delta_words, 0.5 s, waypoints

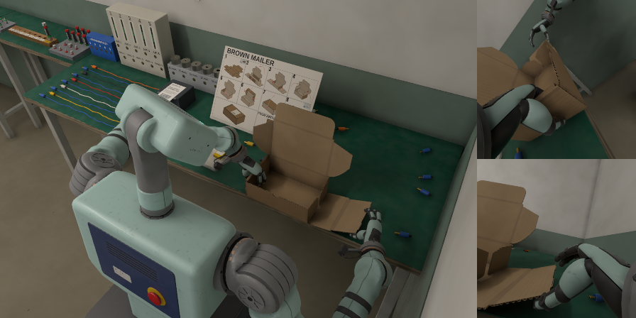R 312 977 716, -17 62 76, 61 -54 58, 70, tips 12 -3 104, 18 79 105, 3 79 105. L -1 1018 924, 1 100 1, -95 0 33, 4, tips 12 -33 103, 19 -47 103, 4 -52 103. Base. Camera 1037, -4 70 72, 100 5 0

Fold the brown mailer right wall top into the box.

R up 8 away 3 tipnear 2 cw 3 tipleft 2 close 5t501505501i500500499m500500500 L left 1 down 8 near 1 tipaway 0 close 4t507470482i498517491m500507498 B500500500
